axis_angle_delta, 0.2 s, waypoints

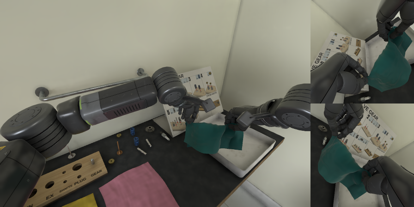R 571 -191 177, 17 -2 -99, 94 32 16, 0, tips 19 69 109, 20 77 125, 4 70 124, -13 72 122, -28 75 109. L 606 -41 192, 17 -2 -99, -82 55 -15, 0, tips 18 -45 122, 21 -59 127, 4 -46 121, -12 -48 122, -28 -50 109. Base. Head 9 20. Camera 166 12 501, 87 14 -48, 15 -99 -2

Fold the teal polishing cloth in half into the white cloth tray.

right position: 0.5 2.1 0.1; rotation: -0.22 -0.02 0.97 2.1; gripper: 0.0; thumb: 0.1 0.6 -0.3; index: 0.0 -2.3 -0.6; middle: 0.0 -0.7 -0.2; ring: 0.0 0.0 0.0; little: 0.0 0.0 0.0
left position: 0.0 2.1 0.1; rotation: 0.02 0.02 1.00 2.0; thumb: 0.4 -3.6 -2.4; index: -0.2 2.9 -1.4; middle: 0.1 0.4 -0.3; ring: 0.0 0.0 0.0; little: 0.0 -0.1 0.0
base: 0.1 0.2 -1.7
